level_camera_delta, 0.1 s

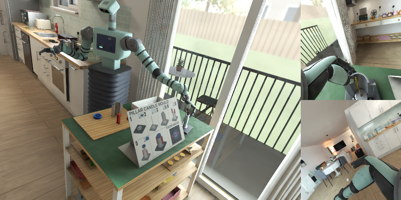R -750 393 1439, 34 20 -92, -94 -3 -35, 81, tips 13 -10 103, 18 89 104, 3 90 105. L 382 606 1148, -14 86 -49, -99 -8 15, 2, tips 13 -32 105, 20 -46 106, 6 -47 107. Base. Camera 723, 7 42 91, 99 -16 0

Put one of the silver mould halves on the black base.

R500500500500500500500 L500500500500500500504t500502500i500498500m500497500 B500500500
